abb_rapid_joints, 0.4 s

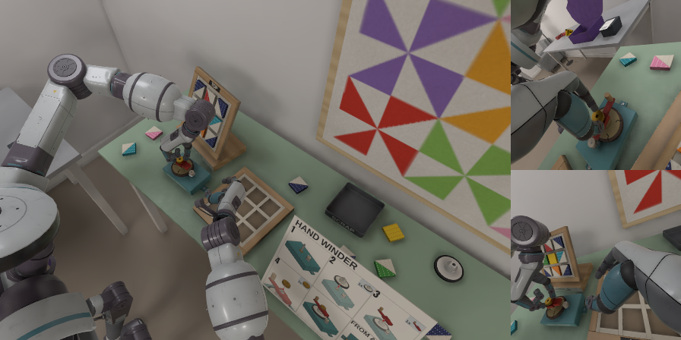R joints 108 59 -68 130 62 -42 95, 657 -10 178, -5 82 -57, 100 6 0, 27, tips 22 25 153, 22 91 155, 9 55 93. L joints -32 138 66 102 124 -110 -146, 630 236 104, 1 0 -100, 92 -38 1, 10, tips 21 -36 153, 24 -80 155, 9 -54 85. Torso joints 291. Base. Camera 423 -568 1099, 33 48 -81, 80 -60 -2
T_ROB_R: MoveAbsJ [107.8,58.6,-68.0,129.9,62.3,-42.3,95.0], vmax, fine, tool0;
T_ROB_R: g_MoveTo 27.3;
T_ROB_R: Set_thumb [21.7,25.1,153.2];
T_ROB_R: Set_index [22.1,91.0,154.5];
T_ROB_R: Set_middle [8.8,54.7,93.0];
T_ROB_L: MoveAbsJ [-32.5,137.7,66.4,102.4,123.9,-109.6,-145.7], vmax, fine, tool0;
T_ROB_L: g_MoveTo 10.3;
T_ROB_L: Set_thumb [21.5,-36.4,152.5];
T_ROB_L: Set_index [23.6,-80.1,154.5];
T_ROB_L: Set_middle [9.0,-54.2,85.2];
Set_torso [291.5];
Set_base [0.0,0.0,0.0];

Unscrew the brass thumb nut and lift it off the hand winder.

T_ROB_R: MoveAbsJ [107.9,58.6,-68.0,129.9,62.4,-42.3,95.0], vmax, fine, tool0;
T_ROB_R: g_MoveTo 27.5;
T_ROB_R: Set_thumb [21.6,25.0,153.2];
T_ROB_R: Set_index [21.9,91.9,154.9];
T_ROB_R: Set_middle [8.7,54.7,92.4];
T_ROB_L: MoveAbsJ [-30.7,130.3,63.5,99.5,138.6,-91.8,-110.0], vmax, fine, tool0;
T_ROB_L: g_MoveTo 0.0;
T_ROB_L: Set_thumb [23.5,-51.4,148.5];
T_ROB_L: Set_index [26.0,-63.0,149.7];
T_ROB_L: Set_middle [9.1,-54.2,80.1];
